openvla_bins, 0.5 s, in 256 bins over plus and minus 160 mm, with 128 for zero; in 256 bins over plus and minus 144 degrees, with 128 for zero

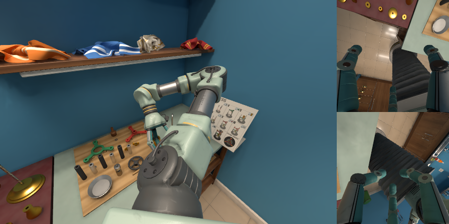R -23 149 475, 33 94 -12, 35 -24 -91, 36, tips 0 -26 146, 23 13 147, -23 13 147. L -423 262 142, 0 85 53, 10 -53 84, 142, tips 0 82 147, 71 -41 147, -71 -41 147. Base. Head -84 32. Camera 624, 0 -85 -53

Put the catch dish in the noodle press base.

90 97 146 148 124 136 65 128 128 128 128 128 128 128 128 128 128 128 128 128 128 128 255 128 128 128 128 128 128 128 128 128 128 128 128 128 128
